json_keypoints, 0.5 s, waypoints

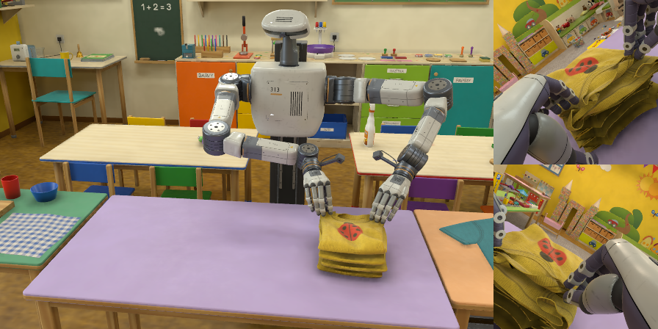R 636 153 99, 53 22 -82, 83 8 56, 0, tips 15 39 126, 22 53 126, 1 51 127, -12 47 121, -28 49 109. L 619 304 82, 27 -29 -92, -86 36 -37, 70, tips 15 -4 125, 21 -89 126, 4 -90 125, -12 -90 122, -27 -90 109. Camera 1933 89 752, -92 -13 -37, -13 99 -1
{"right": {"points": [572.5, 126.1, 197.5, 628.1, 151.8, 93.8, 644.6, 153.3, 104.9], "thumb": [14.8, 38.8, 125.8], "index": [22.1, 52.6, 126.4], "middle": [1.3, 51.4, 126.6], "ring": [-12.0, 46.7, 121.3], "little": [-27.5, 48.9, 109.2]}, "left": {"points": [586.8, 338.9, 191.9, 580.4, 320.0, 65.3, 657.5, 287.2, 98.2], "thumb": [14.7, -4.2, 124.5], "index": [20.7, -89.0, 125.7], "middle": [3.8, -89.5, 125.4], "ring": [-12.5, -89.5, 121.7], "little": [-27.3, -90.3, 108.8]}}

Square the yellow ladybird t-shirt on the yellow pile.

{"right": {"points": [567.8, 125.0, 196.9, 624.0, 151.4, 93.7, 640.5, 152.9, 105.0], "thumb": [18.4, 74.0, 109.1], "index": [19.3, 33.2, 117.9], "middle": [4.4, 40.6, 120.9], "little": [-27.7, 49.6, 109.2]}, "left": {"points": [585.1, 340.3, 191.5, 578.6, 321.3, 64.9, 655.6, 288.6, 97.8], "thumb": [14.8, -4.3, 124.6], "index": [20.7, -89.1, 125.7], "middle": [3.8, -89.4, 124.8], "ring": [-12.5, -89.7, 121.7], "little": [-27.4, -91.6, 108.7]}}
